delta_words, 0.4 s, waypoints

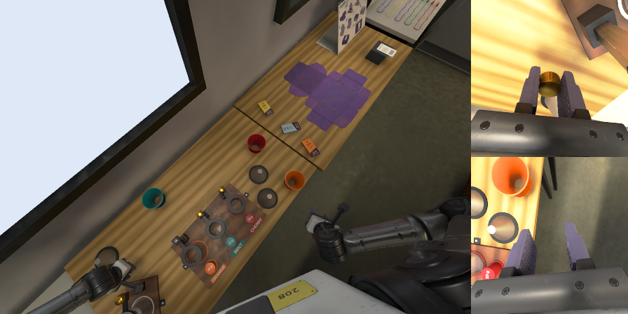R 316 733 40, 23 83 50, 91 0 -41, 40. L -435 855 -163, -1 100 0, -50 0 -86, 26. Base. Head -20 69. Camera 962, 0 93 36, 100 0 0

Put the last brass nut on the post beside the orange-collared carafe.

R right 0 L right 50 up 56 away 30 ccw 11 close 26 B500500500 E501500
